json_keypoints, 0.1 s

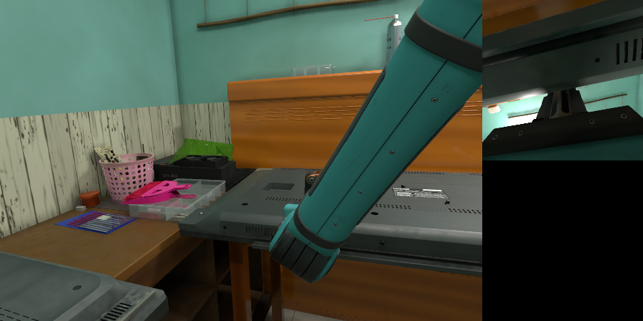R 734 -107 88, 72 -69 -6, 69 72 0, 25. Camera 216 289 320, 90 -38 -20, -40 -92 -5
{"arm": {"points": [647.1, -24.1, 94.9, 718.0, -123.1, 87.5, 749.0, -90.9, 87.6]}}

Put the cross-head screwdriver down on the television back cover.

{"arm": {"points": [646.6, -24.4, 93.4, 726.1, -114.5, 86.3, 739.9, -100.1, 86.3]}}
